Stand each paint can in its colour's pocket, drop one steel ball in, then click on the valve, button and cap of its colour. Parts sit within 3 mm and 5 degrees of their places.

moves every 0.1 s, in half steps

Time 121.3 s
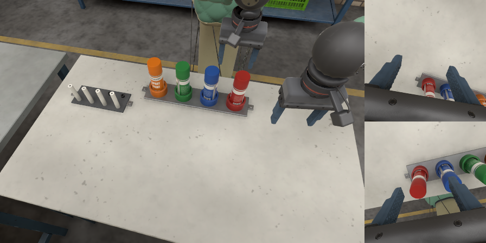C558 R535618373500600500403500523075e419559423 L563617323500600500400500508075e665584396

hold
hold
hold
hold
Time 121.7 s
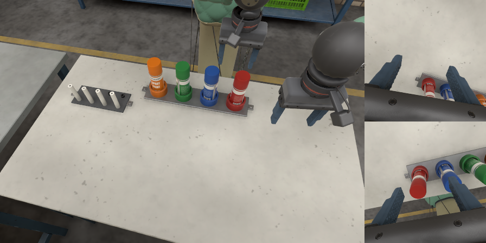C558 R535618373500600500403500523075e419559423 L563617323500600500400500508075e665584396

hold
hold
hold
hold
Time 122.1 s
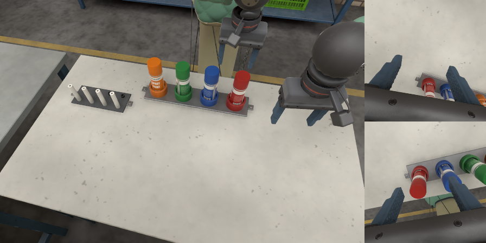C558 R535618373500600500403500523075e419559423 L563617323500600500400500508075e665584396

done
